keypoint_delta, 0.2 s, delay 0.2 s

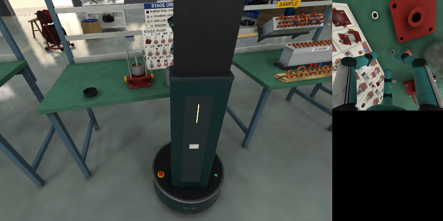R 87 423 1198, 0 100 4, -62 3 -78, 46, tips 0 -38 153, 23 14 153, -25 14 153. Base. Camera 1328, -2 62 79, 100 3 0

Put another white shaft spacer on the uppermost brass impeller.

R603554530489501489513498498t500509500i498499499m503499499 B500500500
